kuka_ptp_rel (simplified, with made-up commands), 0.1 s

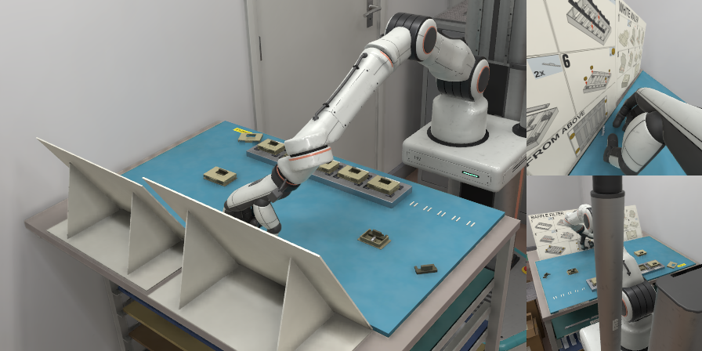R joints -1 50 62 -61 73 80, 826 -102 28, 10 3 -99, 20 -98 -1, 5, tips 24 47 155, 26 86 156, 9 61 105, -14 57 94, -31 55 85. Torso joints 427. Base. Camera 1663 766 904, -62 -60 -50, -66 74 -7

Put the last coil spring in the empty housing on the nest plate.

PTP_REL {A1 -0.57, A2 1.48, A3 -2.31, A4 -1.50, A5 3.43, A6 3.69}
GRIP(17.4)
